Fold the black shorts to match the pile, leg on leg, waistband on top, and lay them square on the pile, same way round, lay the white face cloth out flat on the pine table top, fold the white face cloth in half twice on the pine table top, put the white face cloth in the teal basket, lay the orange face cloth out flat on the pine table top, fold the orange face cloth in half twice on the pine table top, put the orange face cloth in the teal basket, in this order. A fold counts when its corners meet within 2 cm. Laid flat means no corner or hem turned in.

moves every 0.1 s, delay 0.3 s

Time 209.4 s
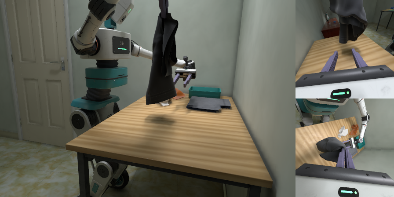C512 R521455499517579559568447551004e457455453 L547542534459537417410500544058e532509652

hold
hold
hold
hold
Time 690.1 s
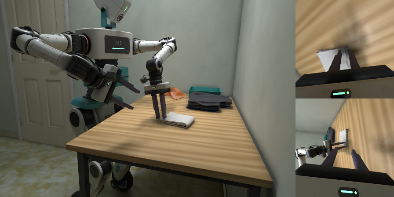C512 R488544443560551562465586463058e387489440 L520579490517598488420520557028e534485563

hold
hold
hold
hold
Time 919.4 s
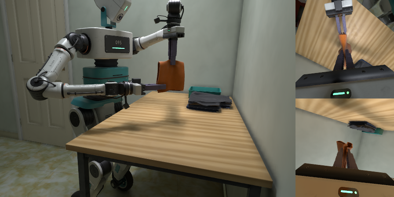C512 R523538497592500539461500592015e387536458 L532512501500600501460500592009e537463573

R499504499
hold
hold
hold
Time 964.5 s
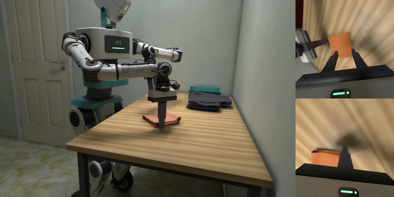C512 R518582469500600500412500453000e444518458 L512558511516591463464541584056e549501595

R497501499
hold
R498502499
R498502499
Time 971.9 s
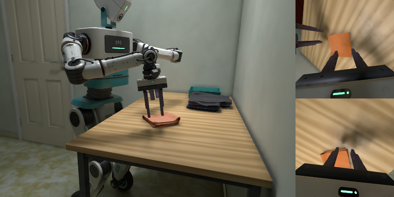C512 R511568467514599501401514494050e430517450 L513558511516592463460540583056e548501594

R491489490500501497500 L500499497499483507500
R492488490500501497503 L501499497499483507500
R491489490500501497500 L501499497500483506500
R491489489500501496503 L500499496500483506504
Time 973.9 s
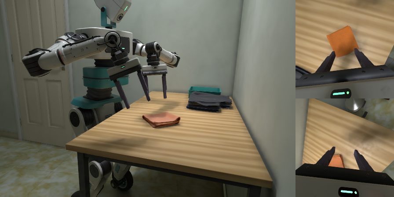C512 R492549445538592498408538502079e395509442 L514557504511597480402507480080e542508581

R491495490500501497500 L501500496501483504500
R492495491500501497504 L501501497501483504500
R492496491500501497500 L501501497500482504500
R493496492500501497503 L500501496500482504505e498499495
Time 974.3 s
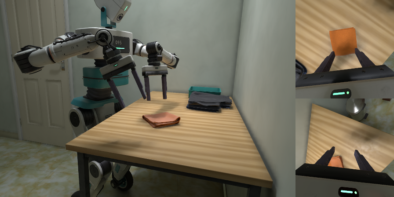C512 R488546441542591497409542503082e387507442 L514557502509598484411501455084e540510578

R494496492500500496500 L500501496501483504500e500494496
R494497493500500497500 L501500497501483504500e501491497
R494498494500501498500 L501500497500482503500
R495498495500501498503 L501502497500482502500
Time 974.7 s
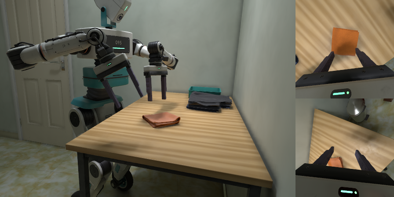C512 R484544437547588496412547505089e381504443 L514557501507599487426496432089e538511576

R496499495 L501503497501482502500
R496498495500500499500 L500502497501483502500
R496498495500500498500 L500503497501483502500
R496498495 L501504497501482502500
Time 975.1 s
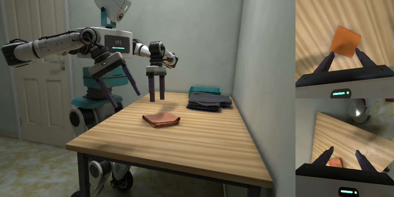C512 R482543434550586496414550505092e375501445 L515558499505599490448494415089e538509574

R496499496500501499500 L501505497501482502500e497500494
R497499496500501499504 L501506497501482501500e499496495
R497498496 L500506497501482501500e498498496
R497498496500500499505 L500506497501482502500
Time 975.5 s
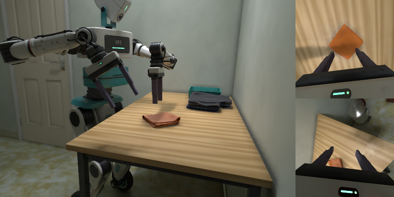C512 R480542432552585496415552505092e372499445 L515559498504600493473494404089e536511571

R497499497500500498500 L501507497501482502500
R497499497 L501507498501483502500
R498499498501501499500 L500508498501483502500
R498500498 L500508497501482502500
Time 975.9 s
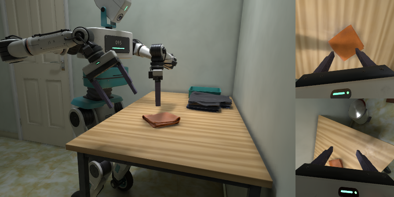C512 R479542430553585495416553506097e370498446 L515562497504600496500496400089e534510569

R498500498500500499500 L500507497501484501500
R499499498499500499503 L501506498501487501500
R500500500500500499500 L500505499501490501500
R500500500 L500503499500494501500
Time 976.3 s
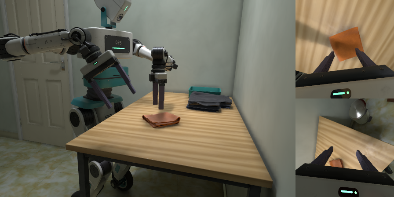C512 R478541429555584496417555507097e368496447 L515565495501600499527498404089e532513568

L500501499500497500500
R500500500
hold
hold
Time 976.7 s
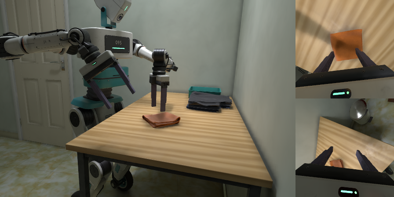C512 R477541429556583496417556507097e367495447 L515567495500600500542500409089e531514567

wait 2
L500503500
L500506500
L500510500
L500513500
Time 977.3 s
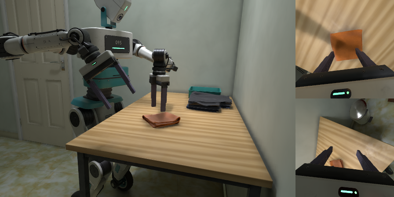C512 R477541429556583496417556507100e367495447 L515567495500600500543500410089e531514567

L500515501
L500515500
L501514500
L500513500
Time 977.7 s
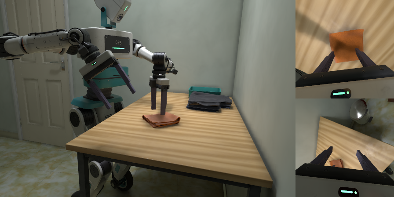C512 R477541429556583496417556507100e367495447 L515572495500600500543500410089e530516567

L500511500e500502502
L500507500
L500503500
hold
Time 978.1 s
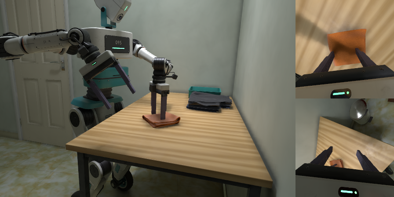C512 R478541429556583496417556507100e367495447 L516578495500600500543500410089e529519568

L500501500
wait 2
L500501500
L500502500
hold
L500502500500500500493
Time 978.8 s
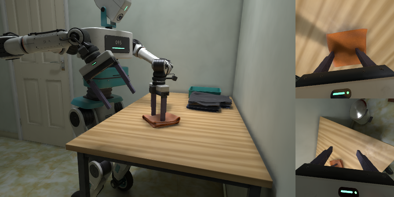C512 R477541429556583496417556507100e367495447 L516580495500600500543500410089e529519568

hold
L500502500
L500502500500500500504
hold
hold
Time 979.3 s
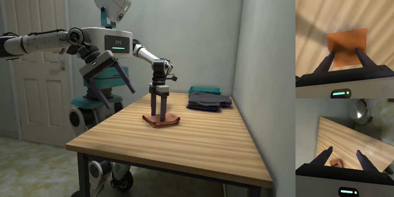C512 R477541429556583496417556507100e367495447 L516580495500600500543500410089e529519568

L500503500500500500493
hold
L500502501
hold
hold
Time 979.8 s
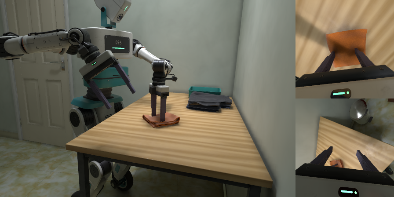C512 R477541429556583496417556507100e367495447 L516580495500600499543499410083e529519568

L500503500
L500503500501500501493
hold
L500502501501500500493
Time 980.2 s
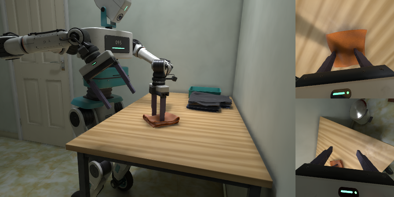C512 R477541429556583496417556507100e367495447 L516580495500600499543499410076e529520569

hold
L500503501500500500492
hold
L500503501501500500493
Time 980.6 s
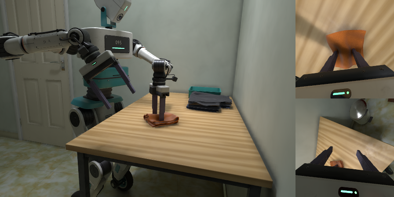C512 R477541429556583496417556507100e367495447 L516580495500600500543500410063e529519568

hold
hold
hold
L500503501500500500492
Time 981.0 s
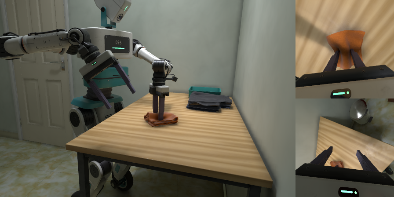C512 R477541429556583496417556507100e367495447 L516580494500600500543500410049e529520568

hold
hold
hold
L500503501501500500492
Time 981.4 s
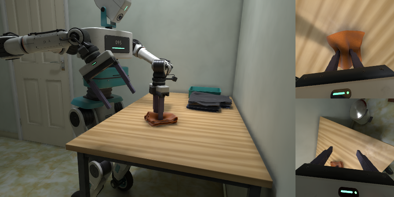C512 R477541429556583496417556507100e367495447 L516580494500600499543499409042e529519568

hold
hold
hold
L500504501501500501492
hold
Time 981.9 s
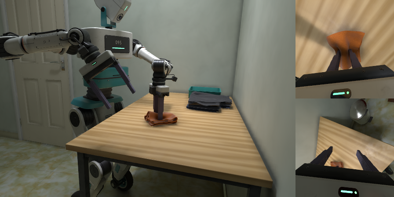C512 R477541429556583496417556507100e367495447 L516580494501600499543499409035e529519568

L499503501
hold
L500503501500500500490
L500503501500500500490
hold
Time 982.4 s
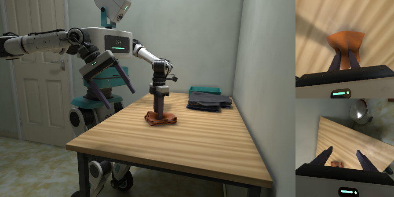C512 R477541429556583496417556507100e367495447 L516580494500600500543500410029e529519568

hold
L500504501501500500490
hold
L499503501
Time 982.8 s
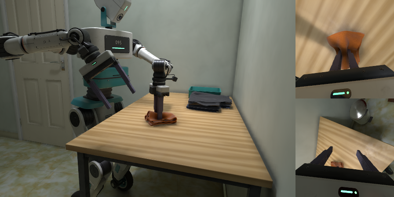C512 R477541429556583496417556507100e367495447 L516580494500600499543499410023e529520569

hold
L500503501501500500490
hold
L500503501500500500490
L500503501500500500490
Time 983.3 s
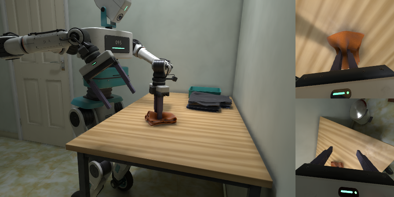C512 R477541429556583496417556507100e367495447 L516580494500600500543500410020e529519568

L500503501501500500490
hold
hold
hold
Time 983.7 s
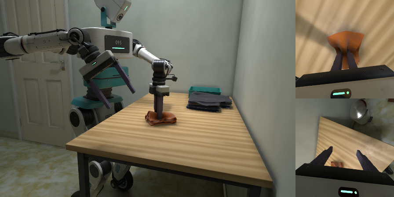C512 R477541429556583496417556507100e367495447 L516580494500600499543499410019e529520568

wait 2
L500502501
L500500501
L500498501
L500496501
L500494501
L500493500
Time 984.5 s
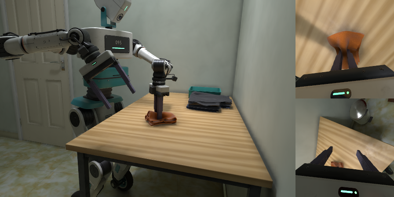C512 R477541429556583496417556507100e367495447 L516580494501600500543500410019e529519568

L500492500
L499490500
L499488500
L500487500
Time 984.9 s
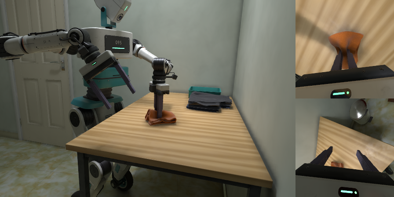C512 R477541429556583496417556507100e367495447 L516578495500600500543500410018e529518568

L500486500
L500485500
L500485500
L500484500
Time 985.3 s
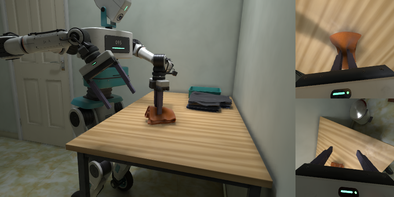C512 R477541429556583496417556507100e367495447 L516573495500600500543500410018e530517567

L500483500e505486498
L500483500e508481500
L500483500e506483500
L500484500500501501500e505485500
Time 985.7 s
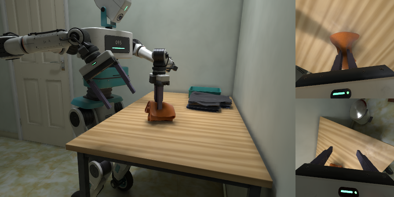C512 R478541429556583496417556507100e367495447 L516566495500600500543500410018e531514567

L500486500e504487500
L500488500e504486500
L500490500e502490499
L500492500
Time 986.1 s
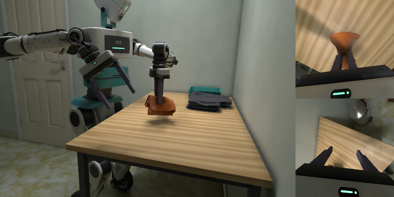C512 R478541429556583496417556507100e367495447 L516559495500600500543500410018e533506566

hold
hold
L500500500
hold
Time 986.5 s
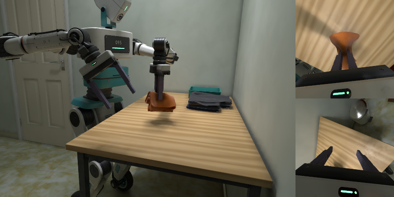C512 R477541429556583496417556507100e367495447 L516554495500600500542500409018e534502566

hold
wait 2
L501496504500502500500
L503492509500504500500e508491508
L505488515500506500500e514481515
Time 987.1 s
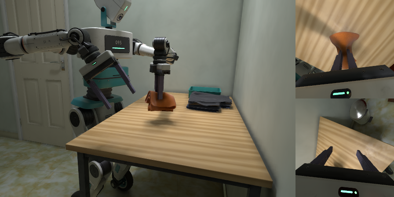C512 R477541429556583496417556507100e367495447 L516554495500600500542500409018e534502566

L507484520500509500500e516477518
L508481526500512500500e518479526
L510480531500514500500e518478530
L511484534501515501500e516482531
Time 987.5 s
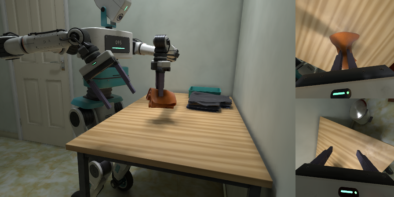C512 R478541429556583496417556507100e367495447 L517550500500600500536500407018e538498569

L512489535501516501500
L513492536501516500500
L513492536501516500500e511492535
L513493536501516500500e509487538
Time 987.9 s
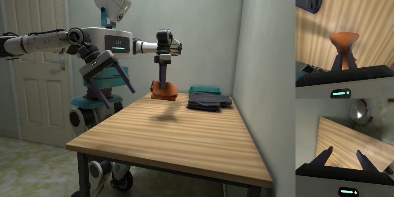C512 R477541429556583496417556507100e367495447 L522543513500600499517499401018e545489582

L513493536501516500500e507491538
L514494537501515500500e505497538
L514495537501515500500e503500539
L514496537501516500500e500499537
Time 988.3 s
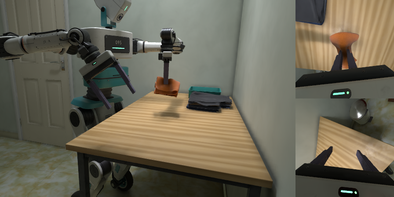C512 R477541429556583496417556507100e367495447 L528539529500600499494499400018e550486597

Re499503500 L515496537501516500500
L515495537501515500500
L515495537500515500500
L516498537501516500500
